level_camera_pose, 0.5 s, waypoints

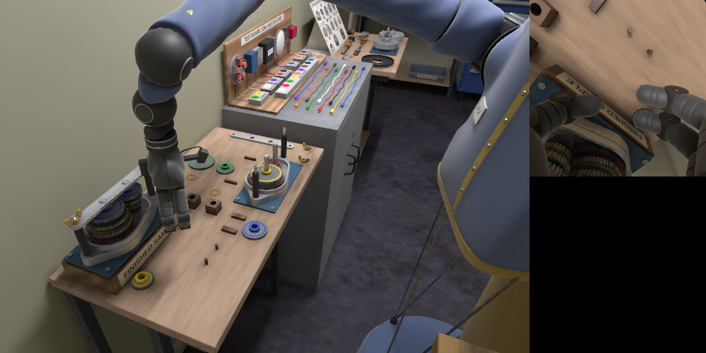R -196 541 607, 0 100 0, 29 0 -96, 35, tips 0 -29 159, 15 28 160, -15 28 160. Base. Camera 656, 0 58 81, 100 0 0
R451635402500600500529500404035t500500500i500500500m500500500 B500500500

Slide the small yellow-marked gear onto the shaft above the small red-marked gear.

R434646381500600500482500402035
